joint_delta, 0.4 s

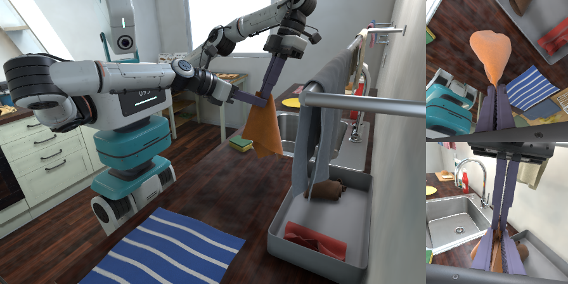R joints 120 27 -106 108 -112 26 -126, 531 105 1217, 53 73 -42, 81 -59 0, 16. L joints 123 3 -145 21 -7 115 -107, 540 118 1239, -24 -34 -91, 81 -58 0, 3. Torso joints 398. Base. Camera 823 -566 1444, -52 73 -44, 83 55 -6

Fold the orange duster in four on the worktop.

R500500500500500500500493 L500500500501500500500501 B500500500
